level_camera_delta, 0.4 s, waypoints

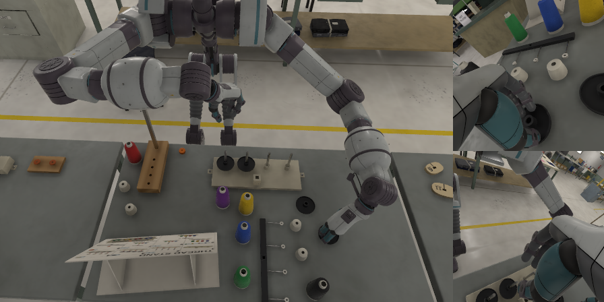R -2 736 682, 0 100 1, 80 -1 61, 33, tips 21 31 153, 34 85 155, 9 84 155. L 397 1063 386, 0 100 -1, 80 1 61, 33, tips 22 -31 154, 34 -84 155, 9 -84 155. Base. Camera 1850, 0 81 58, 100 0 0

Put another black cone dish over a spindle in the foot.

R500500500500500500499t500500500i500499500m500500500 L500503500500500500501t500500500i500500500m500500500 B500500500
